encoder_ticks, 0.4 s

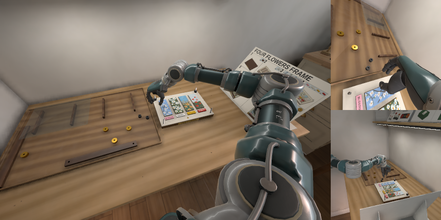R joints 76 77 -80 101 89 -50 -5, 541 -324 97, -1 0 -100, 89 46 0, 30, tips 15 24 124, 24 69 125, 7 69 126, -10 40 66, -21 39 60. Torso joints 638. Base. Head -38 46. Camera 116 -54 560, 55 -42 -72, -61 -79 0
2908,2923,1133,3194,3062,1484,1989,30,15,24,124,24,69,125,7,69,126,-10,40,66,-21,39,60,638,0,0,2048,1616,2572

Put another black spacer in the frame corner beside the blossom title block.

2863,2858,1120,3213,3010,1529,2010,30,15,24,124,24,69,125,7,70,126,-10,40,66,-21,40,60,638,0,0,2048,1617,2572
